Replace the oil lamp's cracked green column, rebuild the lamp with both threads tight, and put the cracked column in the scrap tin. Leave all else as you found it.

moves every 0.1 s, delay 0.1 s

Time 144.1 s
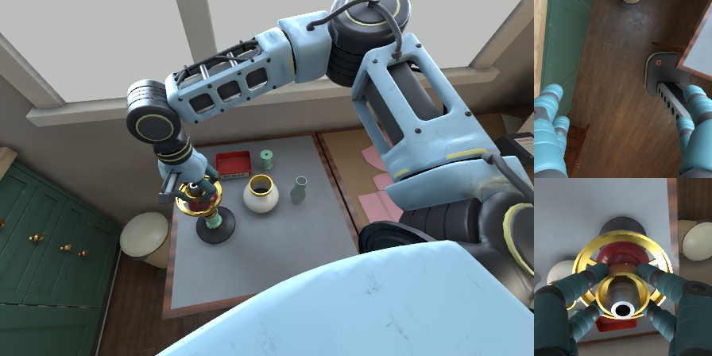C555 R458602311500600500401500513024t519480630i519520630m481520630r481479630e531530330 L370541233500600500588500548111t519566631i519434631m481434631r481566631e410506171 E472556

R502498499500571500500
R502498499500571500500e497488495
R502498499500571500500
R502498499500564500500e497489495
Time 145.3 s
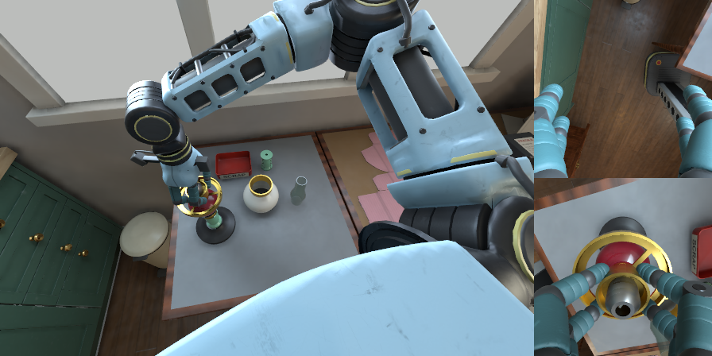C555 R458602311500600500507500600024t519480630i519520630m481520630r481480630e530524327 L370541233500600500588500548111t519566631i519434631m481434631r481566631e410506171 E472556

Rt500505499i500492498m500492498r500508498
Rt500499500i500501500m500501500r500499500
Rt500497500i500503500m500503500r500497500
Rt500495500i500504500m500504500r500495500
R502499500t500490500i500510500m500509500r500490500
Rt499490501i500510500m500510500r500490500
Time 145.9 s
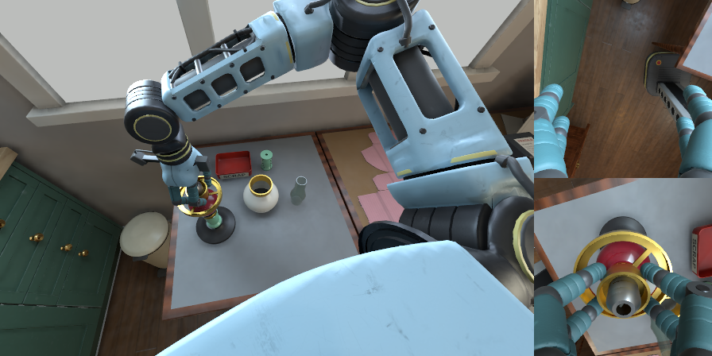C555 R458602311500600500507500600033t519475630i519525631m481525631r481475631e530524327 L370541233500600500588500548111t519566631i519434631m481434631r481566631e410506171 E472556

Rt499494500m500507500r500493500
Rt500498500i500503500m500503500r500497500
hold
R501501500
hold
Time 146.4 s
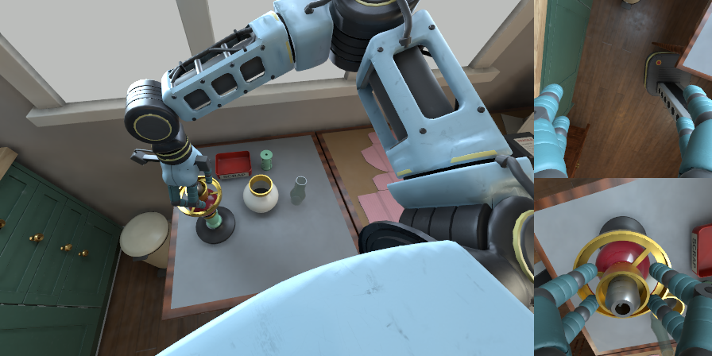C555 R458602312500600500508500600049t519468631i519533631m481532631r481468631e530524327 L370541233500600500588500548111t519566631i519434631m481434631r481566631e410506171 E472556

hold
R501500499
hold
hold
R501488500
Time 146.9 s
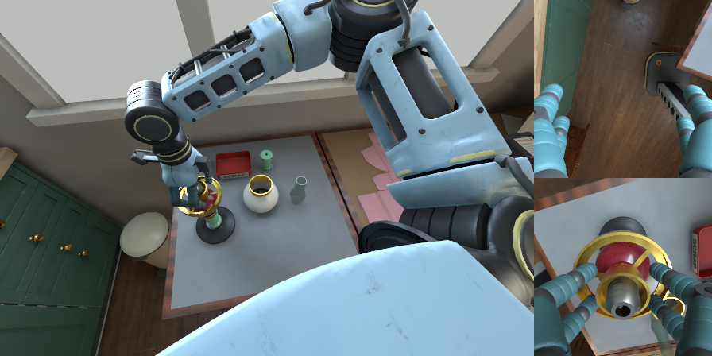C555 R458602311500600500508500600049t519468631i519533631m481532631r481468631e529524327 L370541233500600500588500548111t519566631i519434631m481434631r481566631e410506171 E472556

R502477500
R502467500e506485495
R503463500t500493500i500506500m500506500r500494500
R510465504t500482500i500518500m500518500r500482500
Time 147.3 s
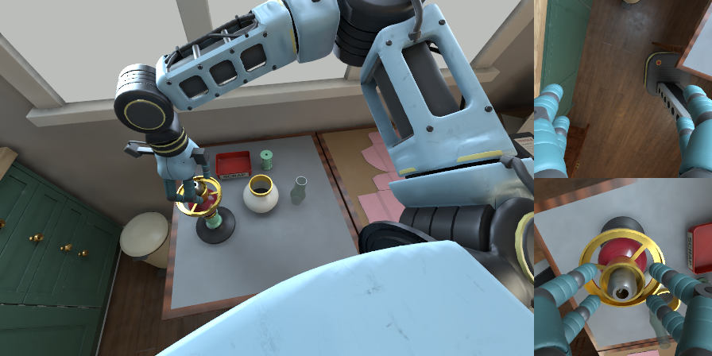C555 R458597312500600500508500600049t519468631i519533631m481532631r481468631e531522327 L370541233500600500588500548111t519566631i519434631m481434631r481566631e410506171 E472556

R519471511t500471500i500529500m500529500r500471500
R535481521t500475501i500525501m500526501r500474501
R547490529i500519500m500520500r500480500
R555503534t500492499r500490499e555506507
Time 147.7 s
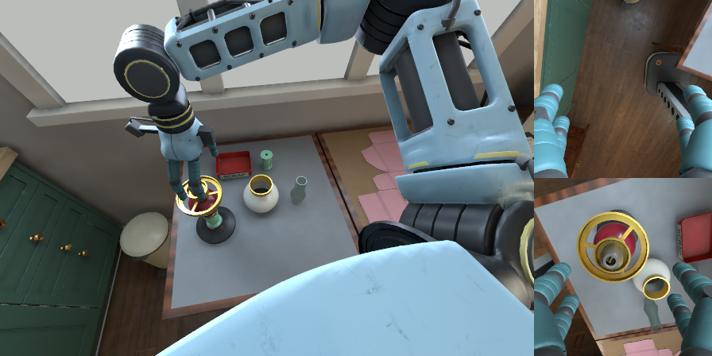C555 R465586316500600500508500600104t519439632i519559632m481559632r481441632e538518327 L370541233500600500588500548111t519566631i519434631m481434631r481566631e410506171 E472556

R557514535t500497499e555511505
R554528533e549516504
R549539529i500501500e542521504
R541551524e532523504
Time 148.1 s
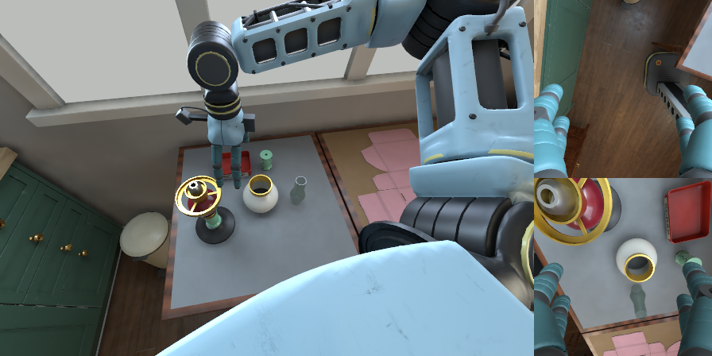C555 R482591327499600500508500600112t519434631i519566631m481566631r481434631e555521329 L369541233500600500588500548111t519566631i519434631m481434631r481566631e409506171 E472556

R533558520
R524563514
R517563509
R511555504
